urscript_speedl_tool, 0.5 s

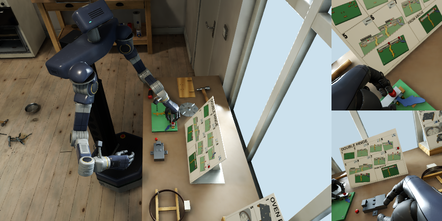R -191 1037 658, 24 57 78, 96 0 -29, 9, tips 15 30 124, 15 64 125, 6 43 74, -10 41 66, -21 40 59. L 35 1168 995, -7 98 -20, -96 -1 28, 21, tips 15 -29 124, 24 -64 124, 6 -65 125, -10 -41 66, -21 -39 60. Base. Camera 2077, 0 74 68, 100 0 0

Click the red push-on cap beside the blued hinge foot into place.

speedl(in_tool([-0.001, 0.001, 0.000, 0.00, 0.00, 0.00]), a=5) # right
rq_move(231) # right
set_thumb([0.000, 0.000, 0.000]) # right
set_index([0.000, 0.000, 0.000]) # right
set_middle([0.000, 0.000, 0.000]) # right
set_ring([0.000, 0.000, 0.000]) # right
set_little([0.000, 0.000, 0.000]) # right
speedl(in_tool([0.005, -0.002, -0.021, 0.00, 0.00, 0.00]), a=5) # left
rq_move(195) # left
set_thumb([0.000, 0.000, 0.000]) # left
set_index([0.001, -0.002, 0.002]) # left
set_middle([0.000, 0.000, 0.000]) # left
set_ring([0.000, 0.000, 0.000]) # left
set_little([0.000, 0.000, 0.000]) # left
set_base([0.000, 0.000, 0.000])
